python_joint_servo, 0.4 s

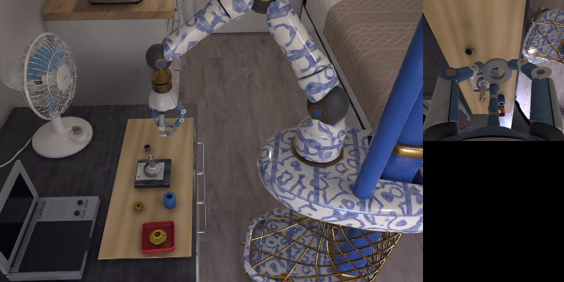R joints 33 38 45 99 -32 56 -133, 537 2 127, 1 0 -100, -93 37 -1, 50, tips 0 -28 147, 32 19 146, -29 17 147. Torso joints 473. Base. Camera 211 856 911, 15 -71 -69, -98 -20 -1
arm.servo_j([0.574, 0.667, 0.794, 1.732, -0.562, 0.970, -2.324])
arm.gripper.move(0.050)
arm.move_thumb(0.000, -0.028, 0.147)
arm.move_index(0.032, 0.019, 0.146)
arm.move_middle(-0.029, 0.017, 0.147)
torso.move(0.473)
base.move(0.000, 0.000, 0.000)

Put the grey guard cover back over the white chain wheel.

arm.servo_j([0.366, 0.705, 0.791, 1.610, -0.556, 1.054, -2.179])
arm.gripper.move(0.035)
arm.move_thumb(0.000, -0.019, 0.144)
arm.move_index(0.021, 0.013, 0.143)
arm.move_middle(-0.017, 0.009, 0.143)
